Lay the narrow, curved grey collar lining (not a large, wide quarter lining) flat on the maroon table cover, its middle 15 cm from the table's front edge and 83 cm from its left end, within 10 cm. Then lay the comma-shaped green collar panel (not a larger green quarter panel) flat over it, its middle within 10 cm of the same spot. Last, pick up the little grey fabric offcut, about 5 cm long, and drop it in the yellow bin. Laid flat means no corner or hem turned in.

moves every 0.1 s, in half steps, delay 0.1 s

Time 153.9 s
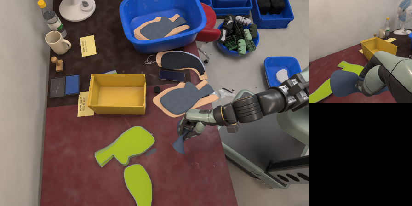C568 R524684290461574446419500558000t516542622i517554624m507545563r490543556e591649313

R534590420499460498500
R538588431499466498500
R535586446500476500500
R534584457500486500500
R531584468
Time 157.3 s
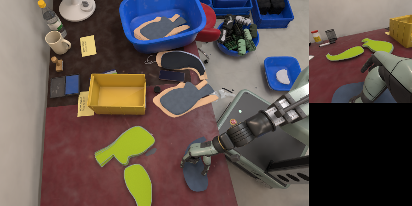C568 R533714266480575436405500530047t515504625i515589625m507543574r490540566e592673303

R376484503496472501500
R372488504497472503500
R371488503497472503500
R372488502497472503500
R375490502498472501500
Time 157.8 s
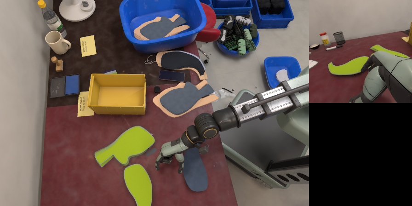C568 R508710266492573432401500511047t515504625i515589625m507543574r490540566e563672307

R386490503498474501500
R398490503498478501500
R416492503498482501500
R433494502498486501500
R460496503
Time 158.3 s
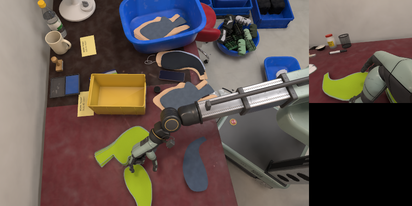C568 R484709266505572431400500493047t515504625i515589625m507543574r490540566e534671311

R481496503
hold
hold
hold
R498514483499500498500
R497532466
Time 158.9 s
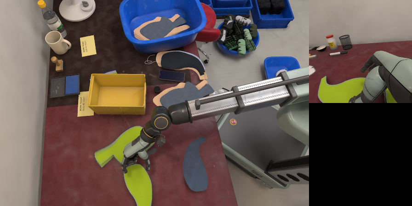C568 R479708266507572431401499489047t515504625i515589625m507543574r490540566e527671312

R494546450
R492550451
R495548460498498501500
R498546473
R498538486
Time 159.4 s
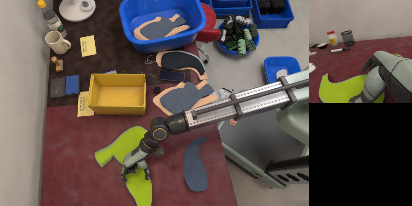C568 R478717257507572431401500489047t515504625i515589625m507543574r490540566e525679304

R500530494
R500524500
R501520502
R500518503
R501516502
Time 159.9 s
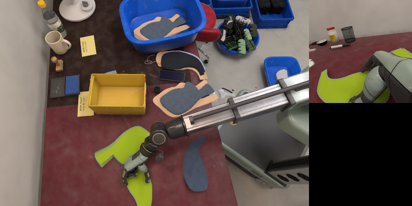C568 R478724255508571430401499488047t515504625i515589625m507543574r490540566e525686302

R500516500
Rt496501499
hold
Rt494501500i497500500
Rt493502500
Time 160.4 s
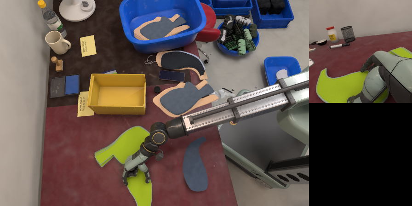C568 R478725255507571430401499488047t519504624i517589625m507543574r490540566e525687303

Rt494504500i497497500
Rt496506500i498494500
hold
Rt496507500
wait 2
Ri498494500
Rt496507500
hold
Ri498499500
Rt495503500i498497500
Rt497520499i500480499m500500499r500500498
Rt498538494i501462494m500500497r500500497
Rt500549487i503450487
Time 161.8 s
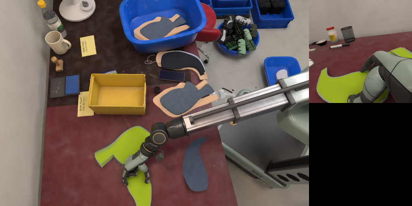C568 R478725255507571430401498489037t520512624i517585625m507543573r490540565e525687303

Rt500542484i503455483m500500497r500500497
Rt500530486i503469484m500500497r500500497
Ri502473486m500500497
Rt501526487i503473486m500500497r500501497
Rt501527486i504471485m500500497
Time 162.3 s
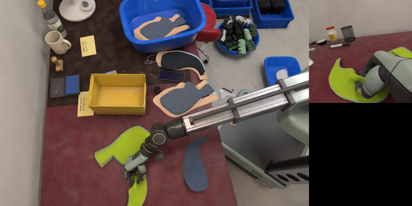C568 R478726255507571430401499488000t519540620i518557622m507543568r490540561e525687302

Rt502529485i505470483m500500497r500501497
Rt502530484i505469482m500500497
R501498502t502531483i506467481r500501498
R500476500t503532482m500501498r500501498
R503452500
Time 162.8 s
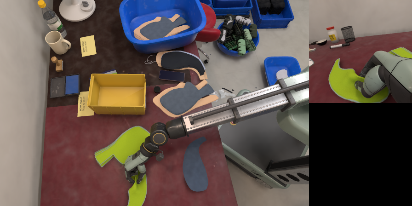C568 R478725255507571430401499488000t518541621i517557623m507544564r490542557e525687303

R508434501t503533481i507465479m500501499r500501499
R524426506500504500500t502528486i506470484m500501499r500501499
R544432512t501522491i504476489m500501498r500501498
R570438517502508499500t500515495i503483493
R595448521502508499500i503483493
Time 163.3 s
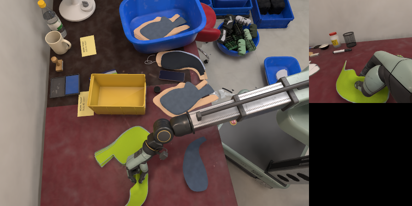C568 R482712256506572430400499490000t518541622i517557624m507545562r490544555e529676303

R613456524502510499500i503482493m500500501r500500501
R623466526503512500500
R627474528503512500500
R627478528503512500500
R628480527503510500500
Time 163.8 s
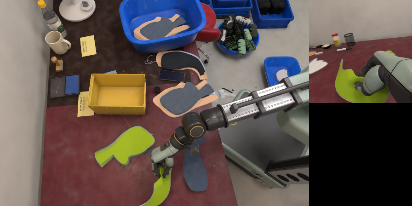C568 R507704261501573432400500498000t518540623i518557625m507545562r490544555e555667306

R627480525502510499500
R621484528502510499500
R611494531502510499500
R590514534503508500500
R561540537
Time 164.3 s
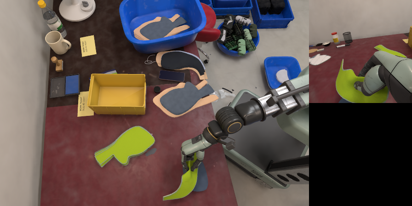C568 R532702267496574433400500506000t518540623i518557625m507545562r490544555e583664310

R531562539500502500500
R511574538
R503572534t499519492i501480491
R501562528t500523490i502476488r500499500
R500552524t500527487i501472485
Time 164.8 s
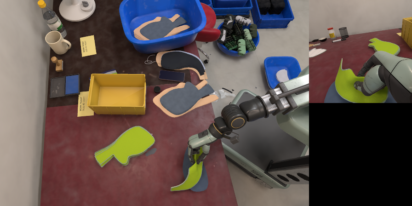C568 R538715275494574433400500508000t518540623i522556625m507545562r490544555e592673316

R500544521t501526488i499474486
R499532517t502518493i501480491m500500499r500501499
Rt502516494i502481492
Rm499500500
Rm500500501r500499501
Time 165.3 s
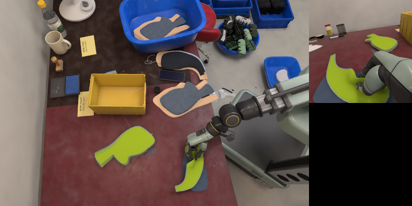C568 R538722278494574433400500508000t514541623i516557625m507545561r490544555e591680319

Rt504517493
hold
Rt503513495i503484494m500499501r500500501
Rt502497500i501500499m500500502r500499504
Rt501479502i499518501m500497507r500498508
Rt501473501i498524500m499499510r500499507
Rt500473500i498524500r500499506
Rt500485499i499512499m500501505
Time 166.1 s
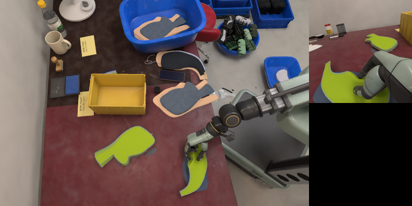C568 R538723278494574433400500508018t515524625i516572626m507543569r490541563e591680319

Rt500496500i500503500
Ri500498500
hold
Rt500501500
Rt500501500
hold
R501484502
R501462502
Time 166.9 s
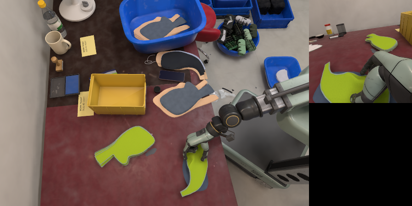C568 R538723278494574433400500508035t515512624i515581625m507544574r490541566e591680319

R493444504504498502500
R480440507510494502500
R464452510517486504500
R448468513525478505500
R436480518529474507500
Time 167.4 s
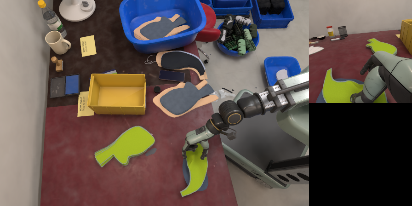C568 R535713279496577437400498505035t515512624i515581625m507544574r490541566e589672319

R429488519532472507500
R428492520533472508500
R429496519535470507500
R431496517535470507500
R432498519535472507500
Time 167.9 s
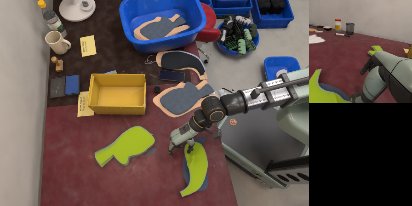C568 R521711283502590457402494483035t515512624i515581625m507544574r490541566e571666318

R436498518532474507500
R442498515529476507500
R448498513526478506500
R452498512524478506500
R455500512524480506500
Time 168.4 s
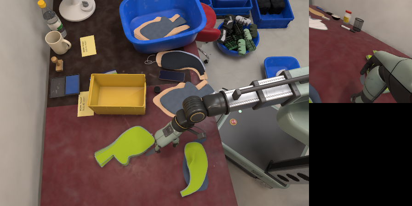C568 R508711286504598480407496463035t515512624i515581625m507544574r490541566e554662316

R455502512522480505500
R457502511522482505500
R461502510520484504500
R471500509514488504500
hold
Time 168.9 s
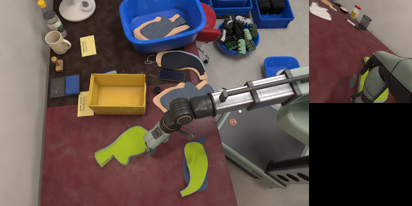C568 R498712289502600497413500450035t515512624i515581625m507544574r490541566e544660313

hold
hold
hold
hold
R490514488t500501500i500498500
R482528476500502500500t500505500i500495500
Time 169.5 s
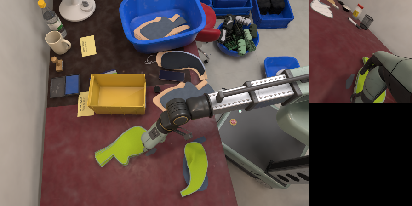C568 R496712290501600500415501447035t515512624i515581625m507544574r490541566e542660313

R477542470t500508500i500491500
R479544476501502502500t500511500i500490500
R487542485t500509500i500495500
R495534494t500503500i500496500
R500528500t500499500i500499500
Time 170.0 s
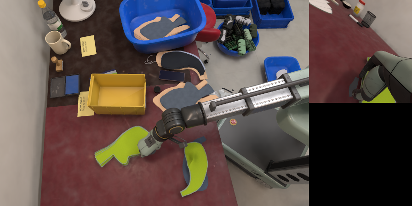C568 R492721285501600501414501448019t515523624i515571625m507544574r490541566e538667308

R501520502t501509498i502488498m500500499r500500499
Rt500501500i500499500m499500500r500500501
Rt500505499i500495499r500499500
Rt500510498i501491498m500500497r500500497
Ri501490498r500500497
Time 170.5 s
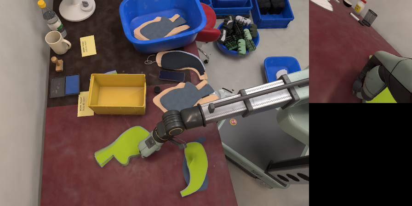C568 R492724284500600500414500448012t515527624i515565624m506544574r490540566e538670308

Rt501506499i501494499m500500497r500500497
Rt500501500i500499500m500500497r500500497
R500500503t501509497i501492497m500500497
Rt503524490i504478490m500500497r500501497
Rt505535482i507468481m500500497
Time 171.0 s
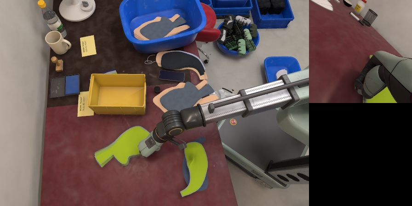C568 R492725284500600501414501448000t516538621i517554622m506544568r490541560e538670308

R501500502m500500497r500501497
Rt505533482i507469481m500500497
Rt505534481i507467480m500501498r500501498
R500502503t505534480i507467479m500501498r500501498
Rt505535479i508466478
Rt505536479i508465478r500501499
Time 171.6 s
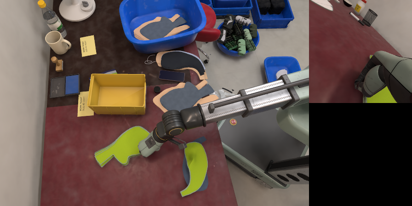C568 R492725284500600500414500448000t516540622i517554623m506545563r490543556e538671308

hold
Ri508465477
Rt505537478
Ri508464476
hold
R500498503
R500478503
R498452504499502498500
R495428510494508500500
R493418519490516501500
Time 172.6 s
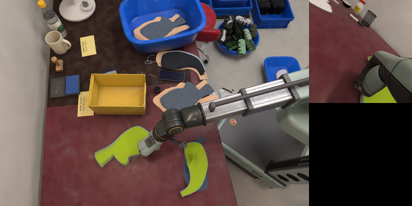C568 R492720285501600500414501449000t516540622i517554624m506545563r490543556e538668308

R488418532486524502500
R481420543479532503500
R478420548476536502500
R476422552474540504500
R476422552474540504500t506537478
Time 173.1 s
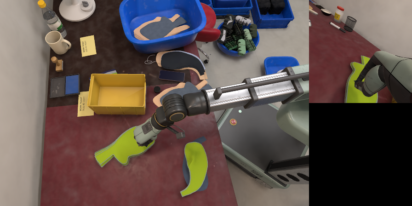C568 R488703291498599487406494468000t515541622i517554624m506545563r490543556e538656314

R476426555474540504500
R474432556474540504500
R474440559474540504500
R469456566474540504500
R465470572474540504500i508462475
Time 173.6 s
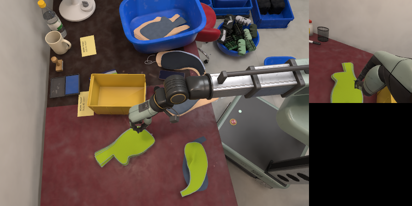C568 R482688302490595470401489499000t515541622i517555624m506545563r490543556e540647324

R463482579474540504500
R461488581474540504500
R461492584474540504500
R459496585474540504500
R459498585474540504500
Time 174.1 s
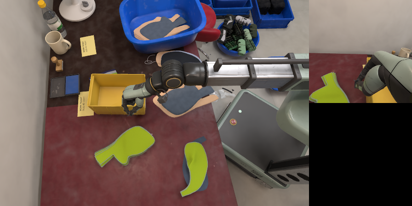C568 R473685318477587457405490530000t515541622i517555624m506545563r490543556e537646335

R459496585476540502500
R460496582476540502500
R463496579476538502500
R466504571479534503500
R473514560481530503500
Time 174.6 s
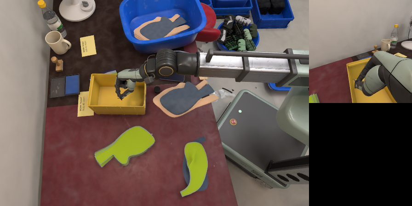C568 R464684335462578450418497557000t515541622i517555624m506545563r490543556e533648345

R481532540489520502500
R490544522
R497536508
hold
hold
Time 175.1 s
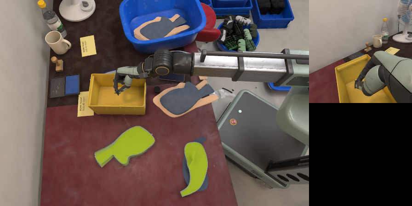C568 R460691341456574449425500566000t515541622i517555624m506545563r490543556e530655349

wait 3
Rt505532482i507466479m500500501r500500501
Rt502512494i502486492m500498503r500498504
Rt500485502i499511501m500500506r500500506
Rt500476502i499521501m500499506r500498508
Rt500473502i498524502r500498507
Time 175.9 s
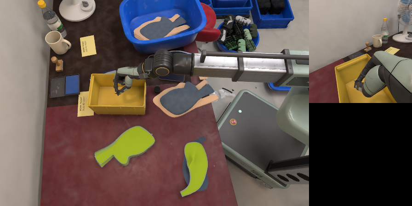C568 R460691341456574450425500566000t515536623i516558624m507544567r490542560e530655349

Rt500485501i499514501m500500502
Rt500496500i500504500m500500505
Ri500499500
hold
hold
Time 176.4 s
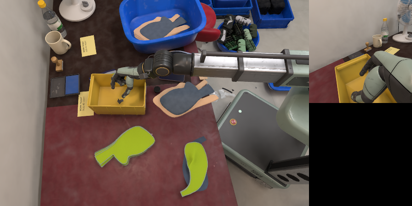C568 R460691341456574450425500566028t515517624i515576625m507543574r490540566e530655349

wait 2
R501472502t500497500i500504500
R503444503t500493500i500507500
R515412503t500490500i500510500
R534400503t500489500i500511500
R564406501t500489500i500511500
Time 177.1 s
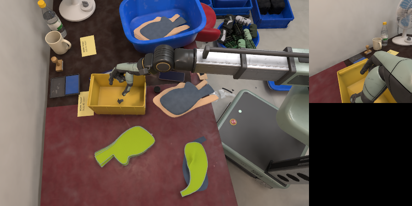C568 R462682342456574450425500566039t515509624i515585626m507543574r490540566e531649349

R587422500t500490500i500509500
R597440499
R591450498
R577460500
R561468500
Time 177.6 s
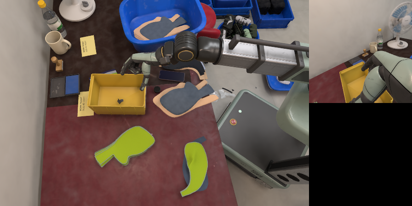C568 R479667341456574450425500566057t515498624i515596626m507543574r490540566e547636349

R538482502
hold
hold
hold
hold
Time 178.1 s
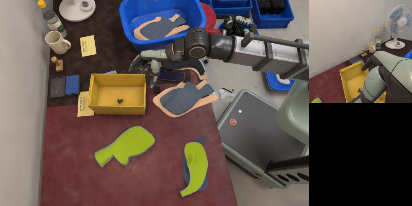C568 R485664341456574450425500566057t515498624i515596626m507543574r490540566e555633349

hold
hold
hold
hold
hold
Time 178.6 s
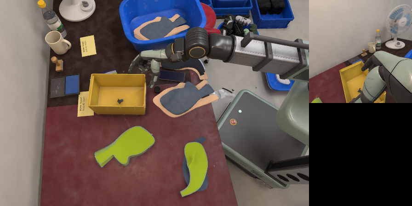C568 R485664341456574450425500566057t515498624i515596626m507543574r490540566e555633349

done
